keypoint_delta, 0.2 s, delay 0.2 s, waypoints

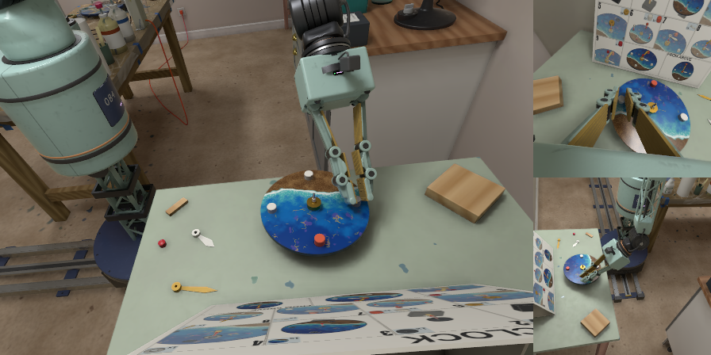R 118 414 370, 13 68 -72, -98 0 -18, 16. Camera 493, -7 70 71, 99 11 0

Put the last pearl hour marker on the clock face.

R500500500513500503487500498
